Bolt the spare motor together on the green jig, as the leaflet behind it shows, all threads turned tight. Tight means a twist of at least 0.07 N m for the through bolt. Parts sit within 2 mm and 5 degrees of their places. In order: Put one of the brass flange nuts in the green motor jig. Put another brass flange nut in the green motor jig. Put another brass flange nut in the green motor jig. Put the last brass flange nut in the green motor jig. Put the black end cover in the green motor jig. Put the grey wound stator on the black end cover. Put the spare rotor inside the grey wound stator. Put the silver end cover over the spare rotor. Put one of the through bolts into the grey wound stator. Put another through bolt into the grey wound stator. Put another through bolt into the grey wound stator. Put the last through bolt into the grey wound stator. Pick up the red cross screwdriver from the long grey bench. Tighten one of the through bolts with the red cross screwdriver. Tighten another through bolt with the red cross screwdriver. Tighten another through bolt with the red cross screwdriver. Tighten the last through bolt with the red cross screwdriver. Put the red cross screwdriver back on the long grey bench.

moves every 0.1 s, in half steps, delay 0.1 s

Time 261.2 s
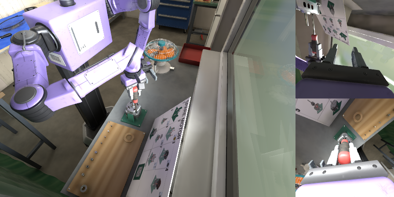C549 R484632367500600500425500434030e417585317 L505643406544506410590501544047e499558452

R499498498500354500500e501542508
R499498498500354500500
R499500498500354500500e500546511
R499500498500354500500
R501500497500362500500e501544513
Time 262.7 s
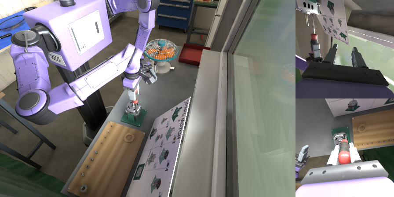C549 R484633367500600500467500405030e416591318 L505643406544506410590501544047e499558452

R503500501500648500500e503464497
R503500501500648500500
R503500501500648500500e501464497
R503500501500648500500
R504500499500648500500e502468499
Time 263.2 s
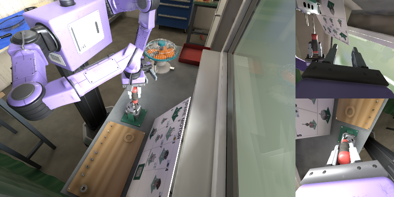C549 R484633367500600500400500499030e417582317 L505643406544506410590501544047e499558452

R504500499500648500500
R503500497500648500500e500470500
R501500497500650500500
R501500497500650500500e498468501
R501500497500648500500
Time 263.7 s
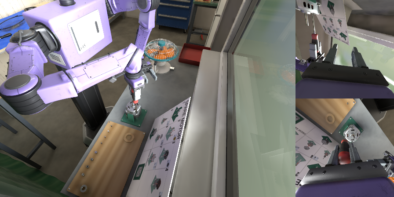C549 R485633367500600500456500590030e417575317 L505643406544506410590501544047e499558452

R501500497500648500500e500464504
R499500498500648500500
R499500498500648500500e500464506
R499500498500640500500
R499500498500600500500e502480506
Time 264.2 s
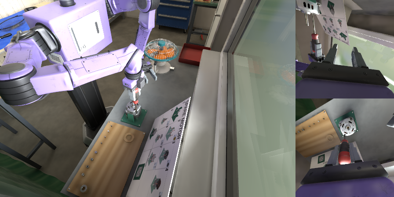C549 R485633366500600500561500579030e417566318 L505643406544506410590501544047e499558452

hold
hold
hold
hold
R500496500499492498500
R500494500500478500500
